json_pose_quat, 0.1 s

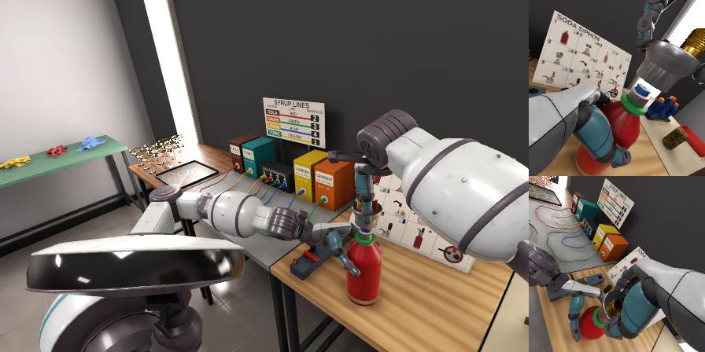R 687 -3 1164, 0 0 -100, 81 59 0, 66, tips 21 13 153, 30 98 154, 6 99 154. L 688 -10 987, 0 -87 -49, -100 0 1, 84, tips 21 -6 153, 29 -109 155, 5 -112 154. Base. Camera 117 -340 1577, 55 72 -43, 76 -65 -11
{"right": {"position": [0.687, -0.003, 1.164], "rotation": [0.002, -0.454, -0.891, 0.000], "gripper": 0.066, "thumb": [0.021, 0.013, 0.153], "index": [0.030, 0.098, 0.154], "middle": [0.006, 0.099, 0.154]}, "left": {"position": [0.688, -0.010, 0.987], "rotation": [0.357, 0.614, -0.608, 0.355], "gripper": 0.084, "thumb": [0.021, -0.006, 0.153], "index": [0.029, -0.109, 0.155], "middle": [0.005, -0.112, 0.154]}, "base": [0.000, 0.000, 0.000]}

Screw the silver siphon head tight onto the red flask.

{"right": {"position": [0.687, -0.002, 1.159], "gripper": 0.051, "thumb": [0.024, 0.044, 0.148], "index": [0.030, 0.078, 0.151], "middle": [0.006, 0.088, 0.152]}, "left": {"position": [0.688, -0.010, 0.988], "gripper": 0.069, "thumb": [0.023, -0.037, 0.151], "index": [0.029, -0.089, 0.154], "middle": [0.006, -0.099, 0.153]}}
